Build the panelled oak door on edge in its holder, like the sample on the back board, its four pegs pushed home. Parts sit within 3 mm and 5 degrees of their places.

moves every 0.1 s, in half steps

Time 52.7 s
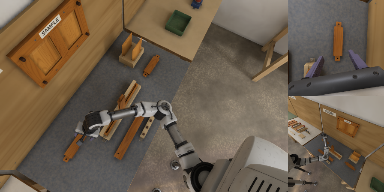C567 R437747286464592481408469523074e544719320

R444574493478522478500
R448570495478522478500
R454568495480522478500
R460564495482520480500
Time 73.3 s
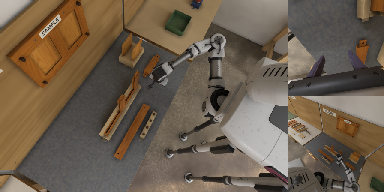C567 R548758384516595527413500550068e617685411

B511463499
B510466499
B509468500
B509471500
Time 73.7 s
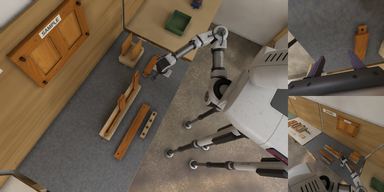C567 R554758399516595527414500550068e622685425

B508474500
B507478500
B505481500
B504485500
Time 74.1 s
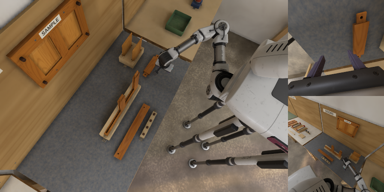C567 R557758408516595527413500550068e626685435

B503489500
B503493500
B502496500
hold
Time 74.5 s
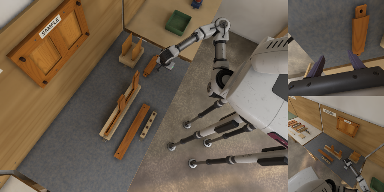C567 R558758412516595527413500550068e627685438

hold
R486506508500500500506
R470512517
R447520531
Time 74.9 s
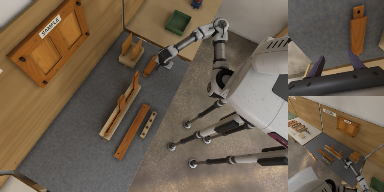C567 R555759413516595527413500550068e625686439

R433526539
R425530542e442522503
R429532542e446522501
R445530535502500502500e456520499
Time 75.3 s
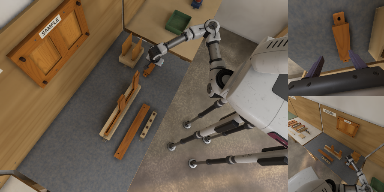C567 R541765421516595527414501550074e614691439

R465528525e472518499
R484516514
R496506504
hold
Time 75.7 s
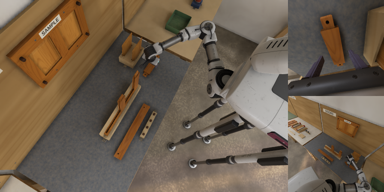C567 R537768425516595527414500550074e610693439

hold
R502516504
R506532508
R508542510498502500500
